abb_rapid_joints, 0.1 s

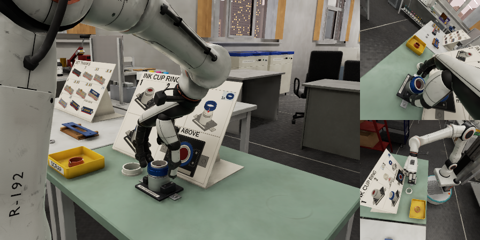R joints -3 7 103 19 73 -109, 560 157 69, 2 -1 -100, 26 96 0, 76, tips 22 18 177, 34 115 178, 9 115 178, -14 57 93, -30 56 84. Torso joints 296. Camera -11 -232 371, 84 48 -26, 50 -87 1
MoveAbsJ [-3.0,6.6,103.2,19.1,73.3,-109.2], vmax, fine, tool0;
g_MoveTo 76.1;
Set_thumb [21.5,17.7,176.7];
Set_index [33.8,115.0,178.3];
Set_middle [9.3,115.0,178.3];
Set_ring [-13.7,56.7,93.4];
Set_little [-30.0,55.6,84.4];
Set_torso [295.8];

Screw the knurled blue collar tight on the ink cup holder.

MoveAbsJ [-3.0,15.8,91.7,9.4,93.9,-133.0], vmax, fine, tool0;
g_MoveTo 68.8;
Set_thumb [21.5,25.2,176.2];
Set_index [33.3,111.5,177.8];
Set_middle [8.8,110.4,177.3];
Set_ring [-13.7,57.3,92.4];
Set_little [-29.8,55.6,83.4];
